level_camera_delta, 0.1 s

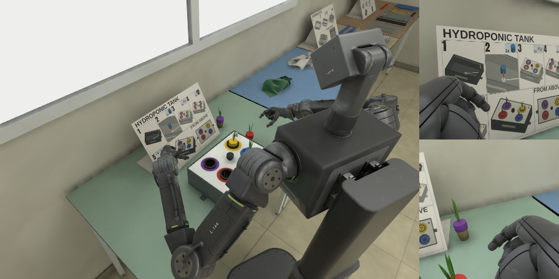R 275 814 1020, -72 64 -25, -33 0 94, 42, tips 13 2 105, 13 76 106, 5 37 62, -9 34 55, -18 33 50. L -115 745 729, 51 64 57, 74 0 -67, 41, tips 13 -2 105, 12 -76 106, 5 -36 62, -8 -34 55, -18 -33 50. Base. Camera 947, 0 68 73, 100 0 0

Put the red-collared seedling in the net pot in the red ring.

R485531503500502499501t500500500i500500500m500500500r500500500l500500500 L500500500500500500501t500500500i500500500m500500500r500500500l500500499 B500500500
